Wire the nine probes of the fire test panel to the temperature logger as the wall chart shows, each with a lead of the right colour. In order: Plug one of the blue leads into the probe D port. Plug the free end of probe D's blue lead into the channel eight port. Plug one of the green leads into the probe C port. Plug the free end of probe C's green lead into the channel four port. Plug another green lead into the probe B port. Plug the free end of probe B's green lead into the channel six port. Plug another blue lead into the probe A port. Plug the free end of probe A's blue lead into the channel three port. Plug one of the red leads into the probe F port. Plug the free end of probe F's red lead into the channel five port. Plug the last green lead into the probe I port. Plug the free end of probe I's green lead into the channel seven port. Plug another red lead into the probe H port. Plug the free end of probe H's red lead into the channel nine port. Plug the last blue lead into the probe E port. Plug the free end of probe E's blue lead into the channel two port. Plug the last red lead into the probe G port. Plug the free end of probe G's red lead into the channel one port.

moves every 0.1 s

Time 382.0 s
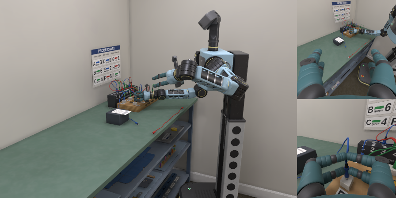C516 R469642751400505492492500600000t518495608i519506608m481510607r481490607e600633762 L523572571469540586594500534111t519566631i519434631m481434631r481566631e602578559

R501509501
R500509501
R500511501
R500512502
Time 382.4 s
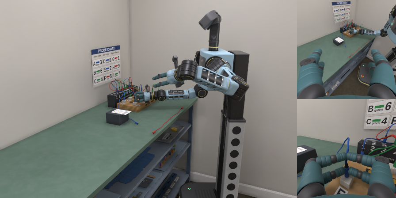C516 R470644751400505492492500600000t518495608i519506608m481510607r481490607e600633762 L524572571469540586594501534111t519566631i519434631m481434631r481566631e602578559

hold
hold
R499504501
R499502501
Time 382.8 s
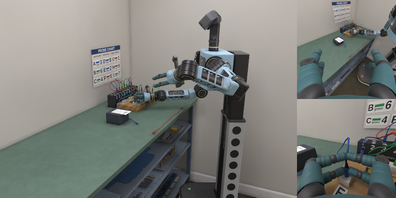C516 R470645751400505492492500600000t518495608i519506608m481510607r481490607e600634761 L523572571469540586594501534111t519566631i519434631m481434631r481566631e602578559

R499500501
R499499501
hold
hold
hold
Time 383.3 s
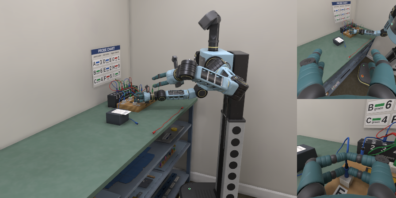C516 R470644751400506492492500600000t518495608i519506608m481510607r481490607e600634762 L523572571469540586594500534111t519566631i519434631m481434631r481566631e602578559

Ri500486488m500486489r500514489
Rt500503496i500492492m500491493r500509493
Rt500494500i500504499m500501499r500499499
R500500501t500488502i500511501m500507502r500492502
Rt500487502i500513502m500508502r500491502
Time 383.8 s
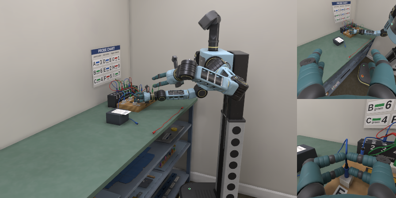C516 R469644751400505492492500600004t518490608i519509607m481512607r481488607e600633762 L523572571469540586594500534111t519566631i519434631m481434631r481566631e602578559

Rm500508502r500491502
Rt500496500i500505501m500504501r500496501
Rr500499500
R503499501t500501500
